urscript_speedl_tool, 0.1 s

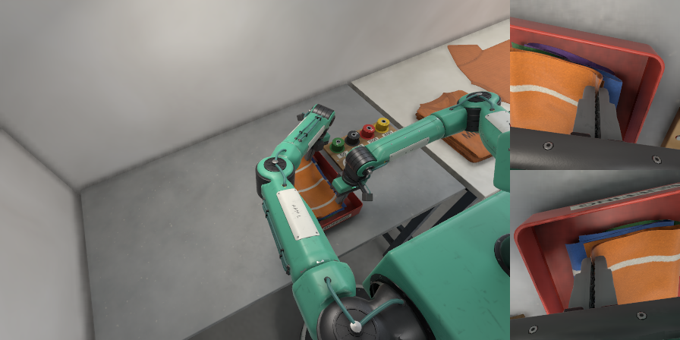R 228 903 507, -17 98 -8, -89 -18 -42, 2. L 138 901 711, -17 98 -8, 89 18 41, 2. Base. Camera 957, -7 80 59, 100 9 0

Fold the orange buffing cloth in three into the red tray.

speedl(in_tool([-0.002, -0.006, 0.004, -0.03, 0.00, 0.00]), a=5) # right
rq_move(252) # right
speedl(in_tool([0.001, 0.002, 0.007, 0.02, -0.03, 0.00]), a=5) # left
rq_move(252) # left
set_base([0.000, 0.000, 0.00])
